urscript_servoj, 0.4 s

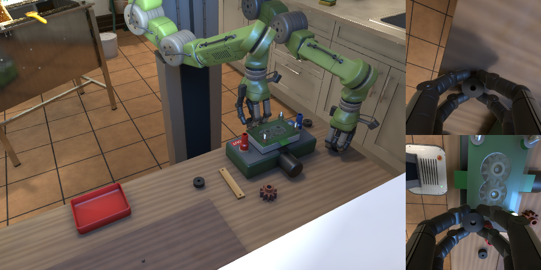R joints -21 -18 72 61 115 153 132, 453 -53 992, 1 0 -100, 100 8 0, 7, tips 19 -11 146, 18 12 146, -18 11 145, -18 -13 145. L joints 1 7 59 22 34 -107 143, 575 203 878, 0 0 -100, 33 -94 0, 8, tips 19 11 145, 18 -13 146, -18 -12 145, -18 11 145. Torso joints 792. Base. Camera 1087 -517 1548, -71 34 -61, 45 89 -3
servoj([-0.3750, -0.3189, 1.2606, 1.0649, 2.0135, 2.6671, 2.3125]) # right
rq_move(240) # right
set_thumb([0.019, -0.011, 0.146]) # right
set_index([0.018, 0.012, 0.146]) # right
set_middle([-0.018, 0.011, 0.145]) # right
set_ring([-0.018, -0.013, 0.145]) # right
servoj([0.0107, 0.1182, 1.0355, 0.3862, 0.5926, -1.8633, 2.4927]) # left
rq_move(239) # left
set_thumb([0.019, 0.011, 0.145]) # left
set_index([0.018, -0.013, 0.146]) # left
set_middle([-0.018, -0.012, 0.145]) # left
set_ring([-0.018, 0.011, 0.145]) # left
set_torso([0.792])
set_base([0.000, 0.000, 0.0000])

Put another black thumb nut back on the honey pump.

servoj([-0.3736, -0.2777, 1.1783, 1.1332, 1.9352, 2.7589, 2.7494]) # right
rq_move(236) # right
set_thumb([0.019, -0.012, 0.146]) # right
set_index([0.018, 0.014, 0.146]) # right
set_middle([-0.018, 0.012, 0.145]) # right
set_ring([-0.018, -0.014, 0.145]) # right
servoj([0.0106, 0.1192, 1.0330, 0.3860, 0.5918, -1.8615, 2.4917]) # left
rq_move(255) # left
set_thumb([0.018, 0.005, 0.143]) # left
set_index([0.017, -0.003, 0.142]) # left
set_middle([-0.019, -0.002, 0.141]) # left
set_ring([-0.019, 0.000, 0.141]) # left
set_torso([0.793])
set_base([0.000, 0.000, 0.0006])
